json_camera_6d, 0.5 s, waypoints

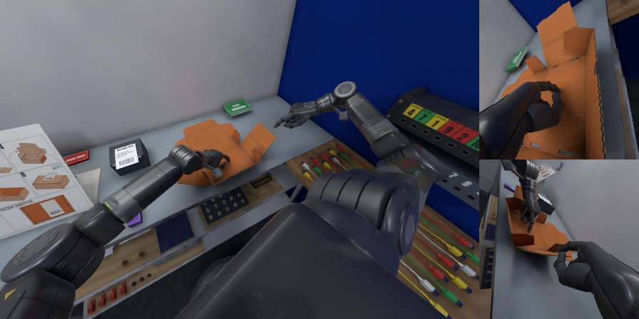R 209 -131 679, -32 58 75, -94 -28 -19, 0, tips 32 78 95, 29 110 122, 5 40 64, -10 37 59, -22 38 54. L -91 46 676, 4 59 81, -48 72 -51, 0, tips 33 -78 95, 29 -110 121, 6 -40 64, -10 -38 59, -22 -38 55. Base. Head -42 49. Camera 1404, 1 -64 -77
{"right": {"position": [0.209, -0.131, 0.679], "rotation": [-0.101, 0.763, -0.638, -0.941, -0.282, -0.188], "gripper": 0.000, "thumb": [0.032, 0.078, 0.095], "index": [0.029, 0.110, 0.122], "middle": [0.005, 0.040, 0.064], "ring": [-0.010, 0.037, 0.059], "little": [-0.022, 0.038, 0.054]}, "left": {"position": [-0.091, 0.046, 0.676], "rotation": [0.878, 0.365, -0.309, -0.477, 0.719, -0.506], "gripper": 0.000, "thumb": [0.033, -0.078, 0.095], "index": [0.029, -0.110, 0.121], "middle": [0.006, -0.040, 0.064], "ring": [-0.010, -0.038, 0.059], "little": [-0.022, -0.038, 0.055]}, "base": [0.000, 0.000, 0.000], "head": [-0.734, 0.856]}

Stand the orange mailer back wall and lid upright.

{"right": {"position": [0.209, -0.131, 0.680], "rotation": [-0.101, 0.763, -0.639, -0.940, -0.283, -0.189], "gripper": 0.067, "thumb": [0.015, -0.010, 0.123], "index": [0.015, 0.105, 0.123], "middle": [0.006, 0.044, 0.074], "ring": [-0.010, 0.038, 0.064], "little": [-0.021, 0.039, 0.058]}, "left": {"position": [-0.095, 0.061, 0.685], "rotation": [0.878, 0.375, -0.298, -0.479, 0.672, -0.565], "gripper": 0.000, "thumb": [0.033, -0.078, 0.094], "index": [0.028, -0.089, 0.126], "middle": [0.006, -0.040, 0.064], "ring": [-0.009, -0.037, 0.059], "little": [-0.022, -0.038, 0.055]}, "base": [0.000, 0.000, 0.000], "head": [-0.734, 0.856]}
